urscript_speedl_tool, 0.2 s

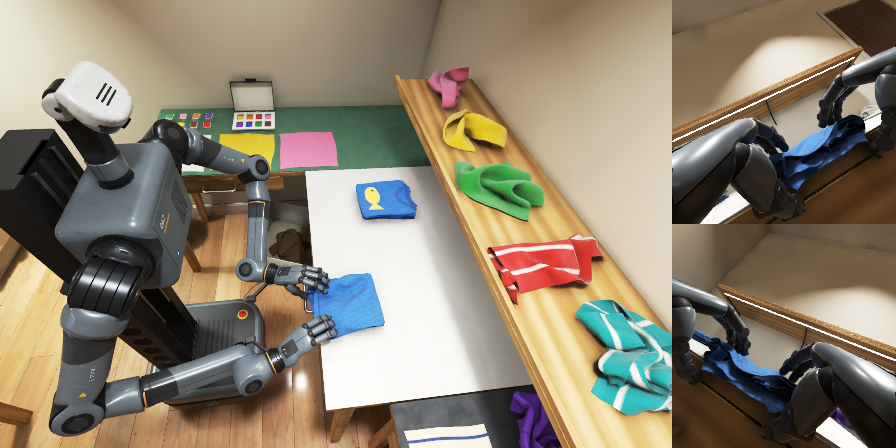R 2 905 358, 66 57 49, 54 -82 22, 65, tips 17 6 124, 27 88 125, 6 87 125, -16 88 121. L -15 908 475, 79 57 -22, -58 81 1, 63, tips 17 -7 123, 27 -87 125, 6 -87 125, -16 -88 121. Base. Camera 1721, 4 77 64, 100 -5 0

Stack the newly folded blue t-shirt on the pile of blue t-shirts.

speedl(in_tool([0.002, -0.006, 0.005, 0.20, -0.05, 0.05]), a=5) # right
rq_move(99) # right
set_thumb([0.000, 0.000, 0.000]) # right
set_index([0.002, 0.005, 0.000]) # right
set_middle([0.000, -0.003, 0.000]) # right
set_ring([-0.001, -0.004, 0.000]) # right
speedl(in_tool([-0.001, 0.010, 0.006, -0.20, -0.06, -0.03]), a=5) # left
rq_move(91) # left
set_thumb([0.000, 0.013, 0.000]) # left
set_index([0.003, -0.015, 0.000]) # left
set_middle([0.000, -0.016, 0.000]) # left
set_ring([-0.001, 0.009, 0.000]) # left
set_base([0.000, 0.000, 0.00])
